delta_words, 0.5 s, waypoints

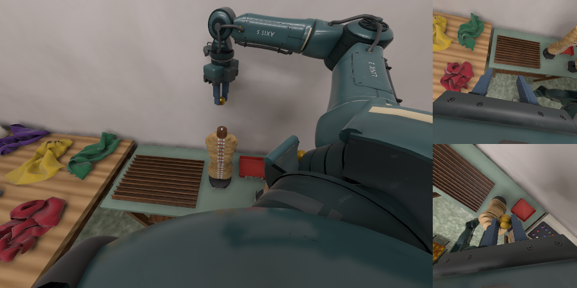R 16 271 467, 0 100 0, 70 0 71, 28. L -461 253 81, 12 77 63, 98 0 -19, 53. Base. Head -40 47. Camera 1431, 0 74 68, 100 0 0

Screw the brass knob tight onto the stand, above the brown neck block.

R left 7 down 8 near 80 ccw 24 close 5 L right 0 B500500500
